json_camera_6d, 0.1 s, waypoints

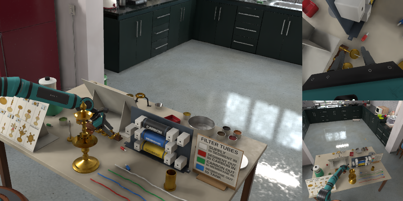R -237 177 1970, 60 68 42, 4 50 -86, 50. Base. Camera 1173, 5 -89 -46
{"arm": {"position": [-0.237, 0.177, 1.970], "rotation": [0.800, -0.533, -0.276, 0.037, 0.503, -0.864], "gripper": 0.050}, "base": [0.000, 0.000, 0.000]}

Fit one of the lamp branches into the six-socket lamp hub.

{"arm": {"position": [-0.237, 0.178, 1.971], "rotation": [0.800, -0.532, -0.276, 0.036, 0.503, -0.863], "gripper": 0.050}, "base": [0.000, 0.000, 0.000]}
